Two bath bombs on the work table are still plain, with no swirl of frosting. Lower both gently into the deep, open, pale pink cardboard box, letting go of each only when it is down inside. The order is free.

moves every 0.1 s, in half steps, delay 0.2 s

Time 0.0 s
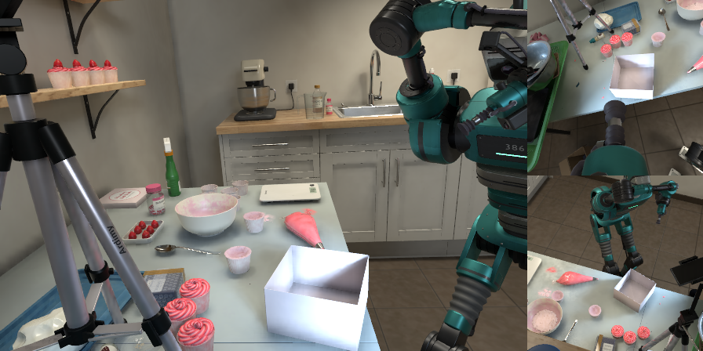C517 R579528387416555502508508599040e570484434

hold
R492504506499500498500
R482510516496498495500
R465520530490494490500
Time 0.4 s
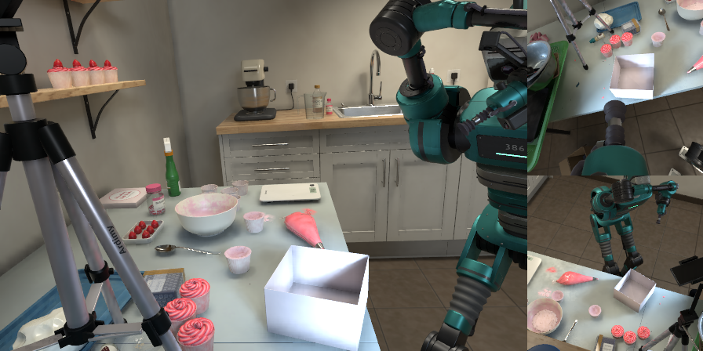C517 R578528387417555502508508599040e569484435

R446528544484492482500
R434532555481490477500
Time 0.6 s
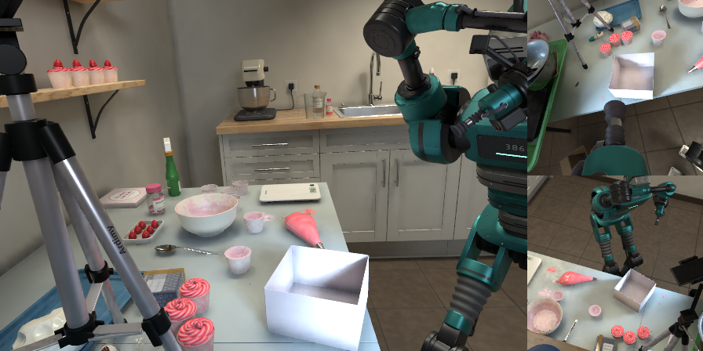C517 R575530390419558498506511599040e564485439

R432534559478490476500
R430536560478488476500
